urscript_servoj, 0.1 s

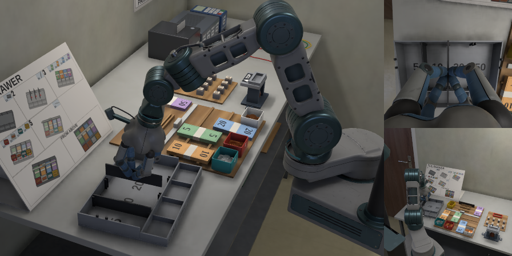R joints -61 22 18 110 6 38 150, 487 392 85, 23 9 -97, -40 -90 -17, 7, tips 0 -13 156, 13 0 156, 0 13 156, -13 0 156. Torso joints 538. Camera -261 1213 909, 49 -69 -53, -80 -60 4
servoj([-1.0668, 0.3843, 0.3204, 1.9185, 0.0989, 0.6638, 2.6127])
rq_move(243)
set_thumb([0.000, -0.013, 0.156])
set_index([0.013, 0.000, 0.156])
set_middle([0.000, 0.013, 0.156])
set_ring([-0.013, 0.000, 0.156])
set_torso([0.538])

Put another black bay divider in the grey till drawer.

servoj([-1.0705, 0.3856, 0.3240, 1.9320, 0.1056, 0.6405, 2.6112])
rq_move(255)
set_thumb([0.000, -0.009, 0.153])
set_index([0.006, 0.000, 0.152])
set_middle([0.000, 0.003, 0.151])
set_ring([-0.003, 0.000, 0.151])
